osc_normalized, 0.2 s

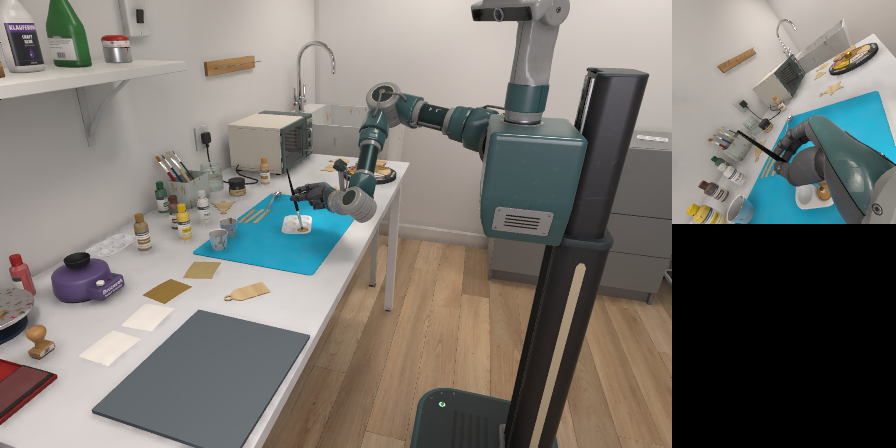R 590 -122 113, 97 8 -25, 8 -100 0, 4, tips 14 38 125, 24 56 125, 6 56 125, -10 43 56, -22 42 51. Base. Camera 146 957 554, 26 -87 -41, -96 -29 1

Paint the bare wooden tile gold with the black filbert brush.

[0.022, -0.012, 0.001, 0.000, 0.000, 0.000, 1.00, 0.000, 0.000, 0.000, 0.000, 0.000, 0.000, 0.000, 0.000, 0.000, 0.000, 0.000, 0.000, 0.000, 0.000, 0.000, 0.000, 0.000, 0.000]
